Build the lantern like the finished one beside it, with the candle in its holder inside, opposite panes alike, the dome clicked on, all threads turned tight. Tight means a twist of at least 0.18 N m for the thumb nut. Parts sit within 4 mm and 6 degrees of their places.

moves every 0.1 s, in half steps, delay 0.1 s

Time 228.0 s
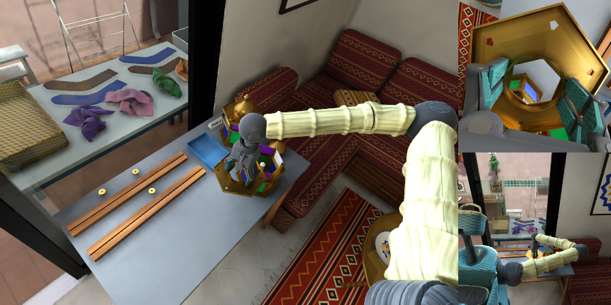C550 R538680384499600500421500562083e656597374

R570502569502506499500
R566506566501506497500
R562506560501506497500
R552504552502506499500
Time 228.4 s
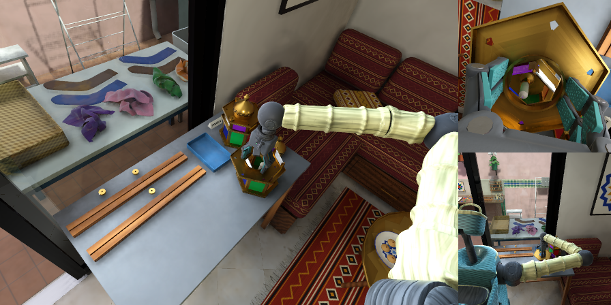C550 R553681399500600499424500565083e666600367

R543502543
R534502533500502500500
R527502525500502500500e515514490
R516506516502502499500
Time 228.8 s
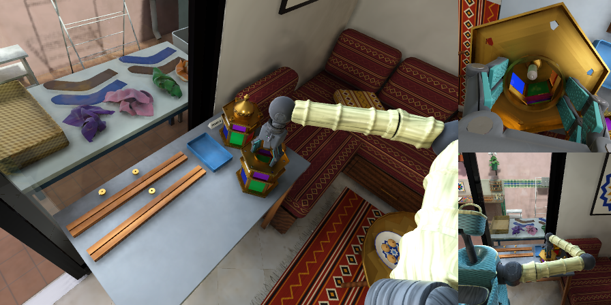C550 R561683407500600499426500567083e671602364

R508508509
R502502503
hold
hold
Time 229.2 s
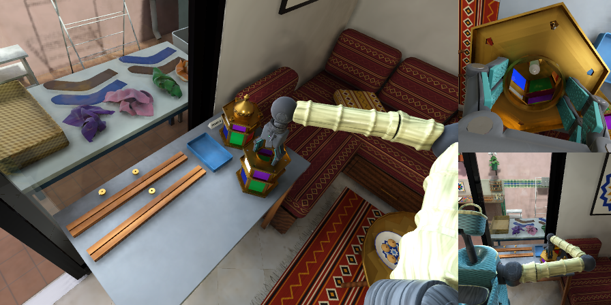C550 R562684408500600500426500567083e672603364

hold
hold
R498500497
R497504495
R498506497
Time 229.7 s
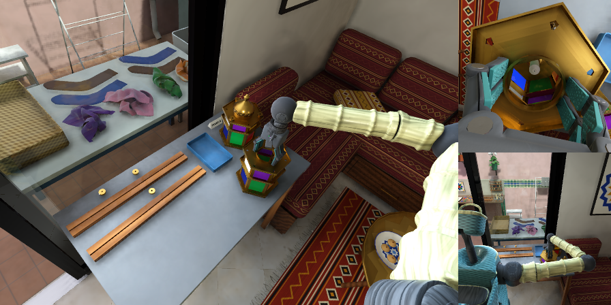C550 R562684408500600500426500567083e672603364

R498504497
R499504498
R499506498
R499506498
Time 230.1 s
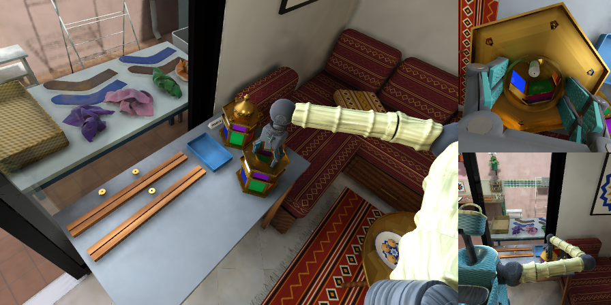C550 R562686408500600500426500567083e671603364

R499504498
R499504498
R499504498
R499502498
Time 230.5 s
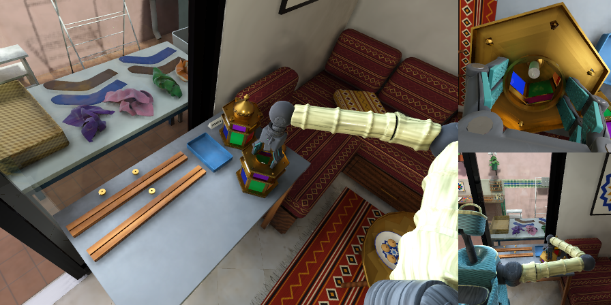C550 R562689408500600500426500567083e671603365

hold
hold
R499496498
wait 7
R499498498500500500514
hold
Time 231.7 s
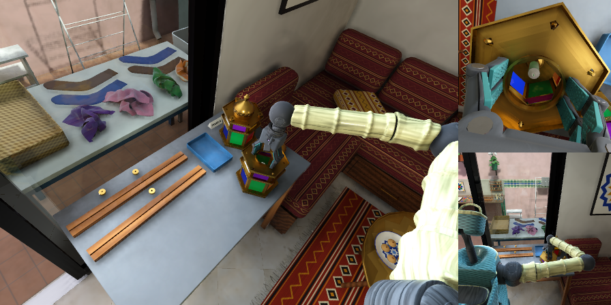C550 R562689408500600500426500567083e671603365

hold
hold
hold
hold
R499482498
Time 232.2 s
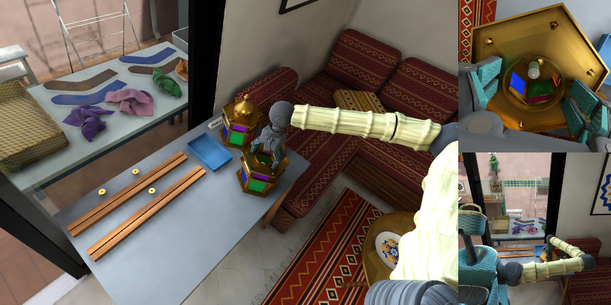C550 R562689408500600500426500567098e671603365

R498464497
R492454496500496500500
R484452494500494500497
R470462491500490500500
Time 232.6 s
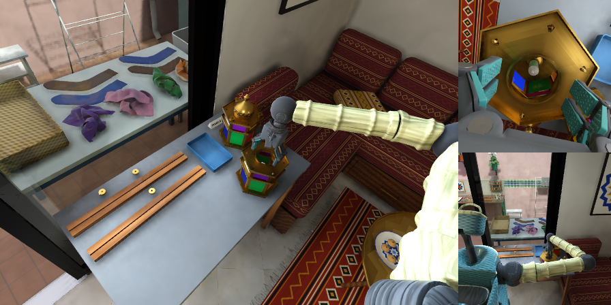C550 R561681408500600500425500566098e671602364

R457472490500484500494
R445486486499480498500
R434496484500476500495
R422502480500472500500
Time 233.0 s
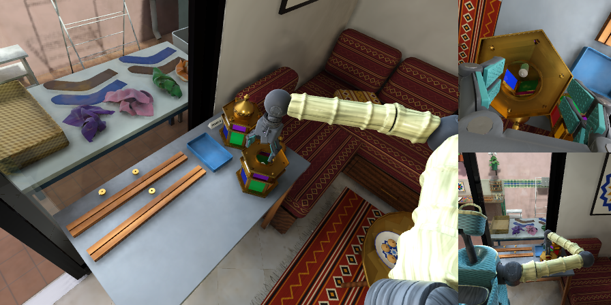C550 R551676405500600500417500555088e662598370

R412504477500468500495e429490541
R407506476500466500500
R407508476500464500495
R408514478501464502500
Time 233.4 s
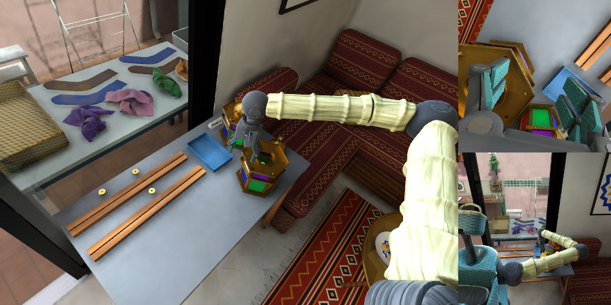C550 R531677400501600500406501533077e644595379

R411524478499466503495
R412532477498464501500e418504529
R415538478500464500495e414512526
R415540478501466502500e409510523
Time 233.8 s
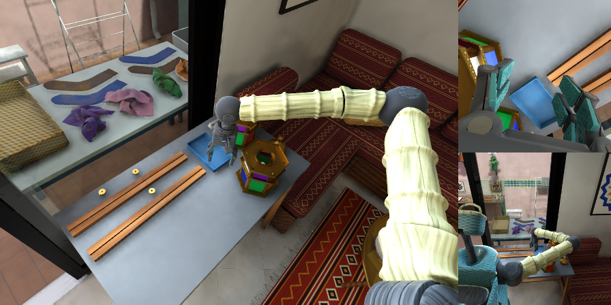C550 R514682396500600500400500509070e629594384

R413540479501466502496e414510519
R415540478501464502500e412514516
R416540479501464502495e414516512
R416542479501466502500e409520508
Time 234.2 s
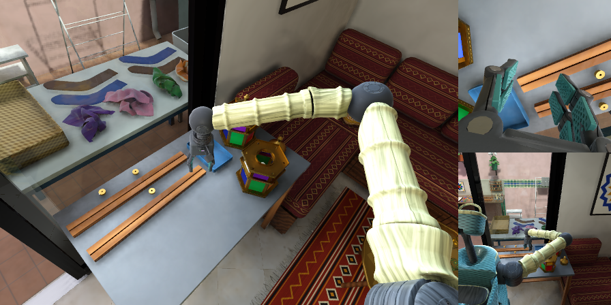C550 R492693391500600500402500478056e604597390

R416540479500466500495e407520505
R415540478500464500500e412524501
R413538479501464502496e414522498
R418542478501466502500
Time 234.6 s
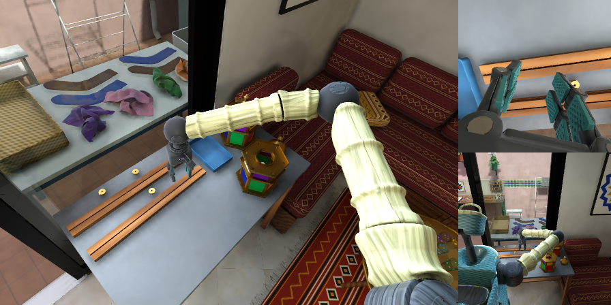C550 R473702386501600500412501453046e583602390

R420538481501468502496e420526491
R430534482501470502500e428526490
R441528484501474502500
R454524490501480502500
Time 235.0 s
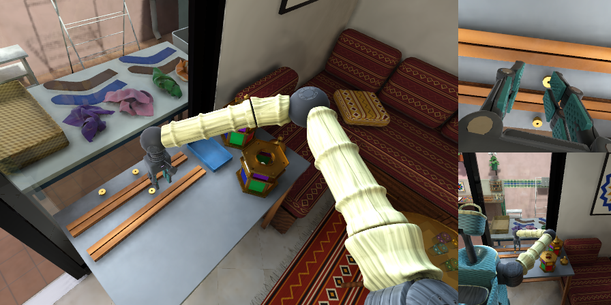C550 R457710382501600500426500433040e566607387

R467520493501486502500
R479522495498492501500e479518495
R489522495498496501497e493520497
R496516498501498502497
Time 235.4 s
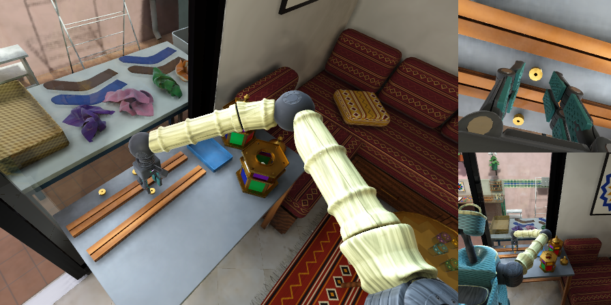C550 R450714380500600500432500426040e561610386

hold
R500498500500500500497
hold
R500498500
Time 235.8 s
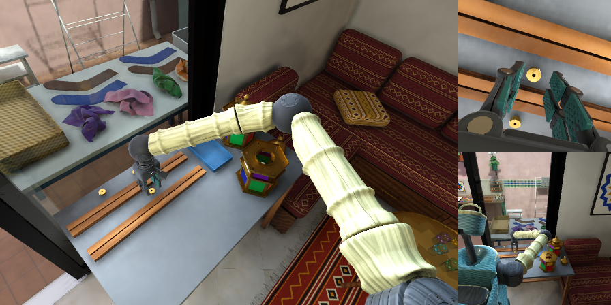C550 R450717380500600500433500426040e560611386

hold
hold
hold
R500518500
R500538500
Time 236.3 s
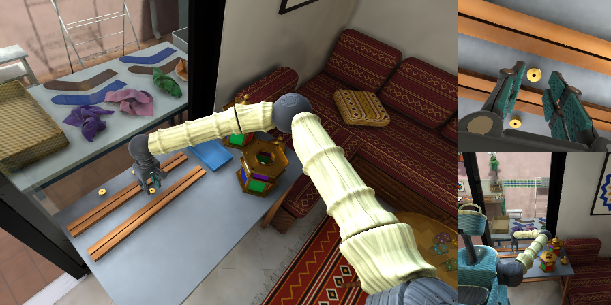C550 R450716380500600500433500426037e560611386

R501546497e491528497
R501538497e493526497
R501522497
hold
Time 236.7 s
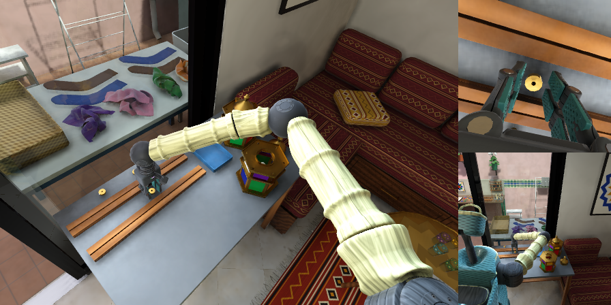C550 R450726380500600500433500426037e559617385

hold
R500498500500500500481
hold
hold
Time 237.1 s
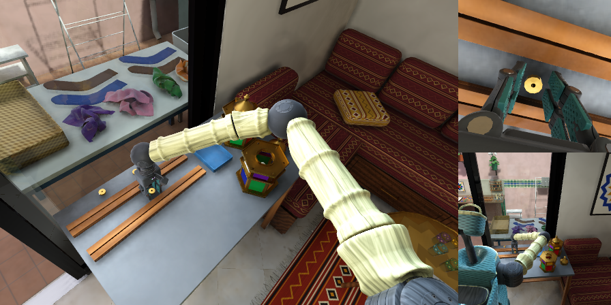C550 R450726380500600500433500426035e559617385

R499500498
hold
hold
hold
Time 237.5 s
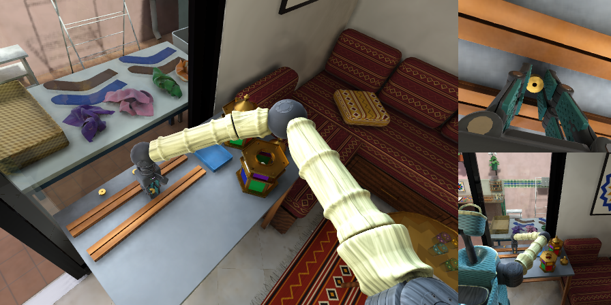C550 R450726380500600500433500426021e559617385

hold
hold
R500500500
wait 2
R503480501
R506460501
R513448506e522474507
R524448508e533476509
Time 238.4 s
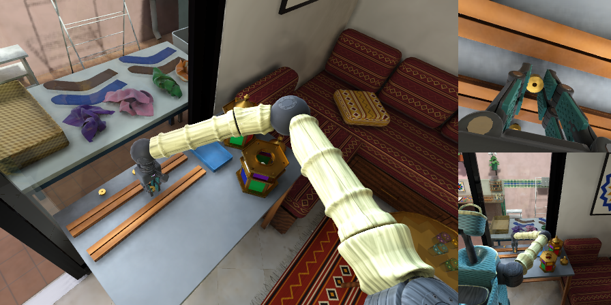C550 R451719380500600500433500426021e561612386

R538454513e546474515
R550462517e556476515
R565464521e569476514
R576462526
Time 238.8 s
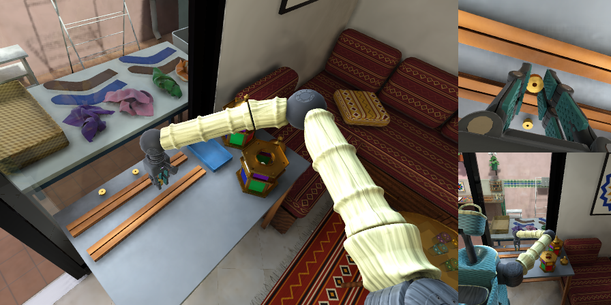C550 R462709385499600500433500426021e574606389

R587464529e588478509
R591458531e600476505
R593458531e602478501
R592456532e594476497
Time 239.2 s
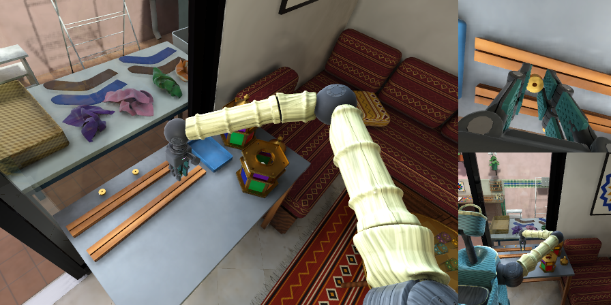C550 R482701391499600500433499426021e596601390

R593458531e594478492
R593460531e596484489
R593456534e598488485
R593458531e593490481
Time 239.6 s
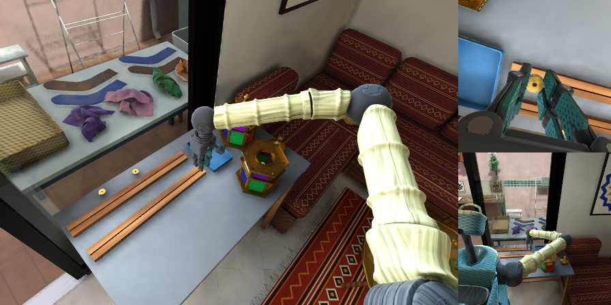C550 R500693398499600500433499426021e612598389

R593458531e593490476
R592458532e590492473
R591460531e586496471
R587468529e581500470
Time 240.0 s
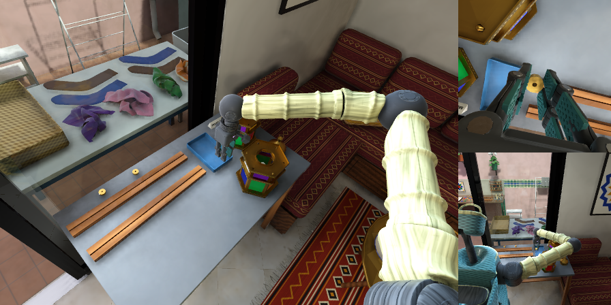C550 R524683406499600500433499426021e639596382

R577480525e566502473
R565490521e554504476
R550496517e543510481
R538498513e533508485
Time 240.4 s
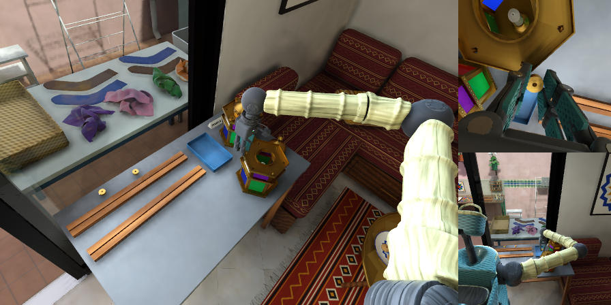C550 R539680411499600500433499426021e652597376

R526506509
R515510504
hold
hold
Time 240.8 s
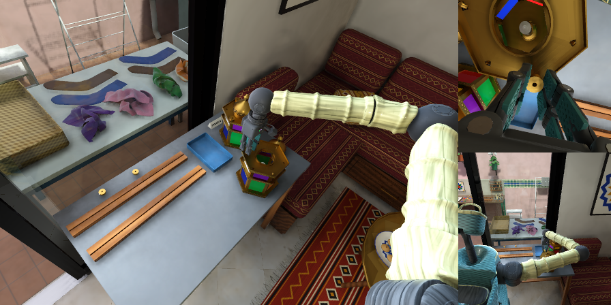C550 R543681413500600500433500426021e654598375

hold
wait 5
R498504497
R498508497
R499508498
